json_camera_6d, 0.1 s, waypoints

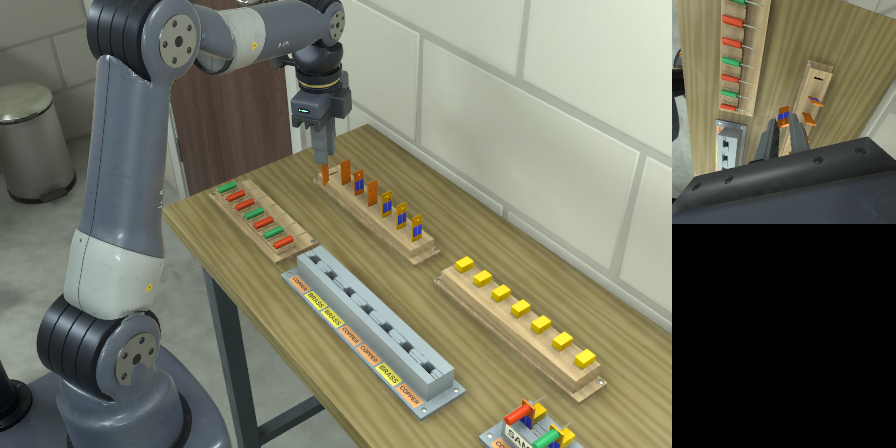R -18 -115 1269, 5 78 62, 42 -58 70, 17. Base. Camera 827, -4 -78 -62
{"arm": {"position": [-0.018, -0.115, 1.269], "rotation": [-0.908, -0.224, 0.354, 0.416, -0.585, 0.696], "gripper": 0.017}, "base": [0.000, 0.000, 0.000]}

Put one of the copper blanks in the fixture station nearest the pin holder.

{"arm": {"position": [-0.025, -0.080, 1.222], "rotation": [-0.992, -0.033, 0.120, 0.114, -0.628, 0.770], "gripper": 0.000}, "base": [0.000, 0.000, 0.000]}
